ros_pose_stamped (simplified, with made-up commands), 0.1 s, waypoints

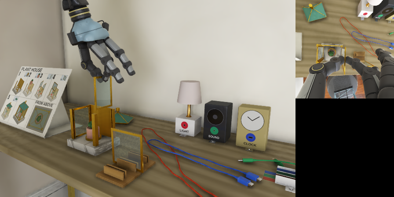R 681 -56 254, 26 -19 -95, -24 -96 12, 0, tips 0 -11 175, 30 95 176, 0 9 177, -30 97 176. Camera 66 -447 318, 92 35 -19, 36 -93 0
pose: {position: {x: 0.6809, y: -0.0555, z: 0.2537}, orientation: {x: 0.980, y: -0.111, z: 0.143, w: 0.079}}
gripper: {position: 0.0000}
thumb: {thumb_x: 0.0000, thumb_y: -0.0115, thumb_z: 0.1750}
index: {index_x: 0.0303, index_y: 0.0951, index_z: 0.1759}
middle: {middle_x: 0.0000, middle_y: 0.0088, middle_z: 0.1770}
ring: {ring_x: -0.0303, ring_y: 0.0970, ring_z: 0.1758}

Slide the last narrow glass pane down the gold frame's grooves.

pose: {position: {x: 0.6810, y: -0.0554, z: 0.2505}, orientation: {x: 0.980, y: -0.111, z: 0.143, w: 0.078}}
thumb: {thumb_x: 0.0000, thumb_y: 0.0005, thumb_z: 0.1696}
index: {index_x: 0.0303, index_y: 0.0948, index_z: 0.1761}
middle: {middle_x: 0.0000, middle_y: -0.0099, middle_z: 0.1679}
ring: {ring_x: -0.0303, ring_y: 0.0969, ring_z: 0.1758}
